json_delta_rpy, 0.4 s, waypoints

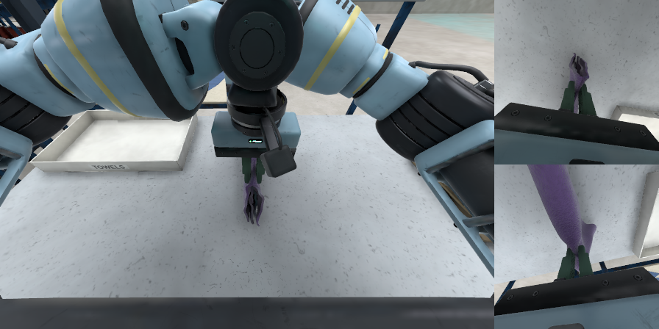R 606 -11 174, 19 0 -98, 2 100 1, 9. L 393 -12 172, -1 0 -100, 3 100 0, 9. Base. Head 0 50. Camera 212 0 419, 64 0 -77, 0 -100 0

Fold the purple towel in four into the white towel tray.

{"right": {"position": {"x": 1.2, "y": -4.4, "z": 19.6}, "rotation": {"roll": 2.0, "pitch": -1.2, "yaw": -7.3}, "grip": 0.05}, "left": {"position": {"x": 4.0, "y": 15.7, "z": 19.7}, "rotation": {"roll": 1.0, "pitch": -2.7, "yaw": -8.0}, "grip": 0.04}}
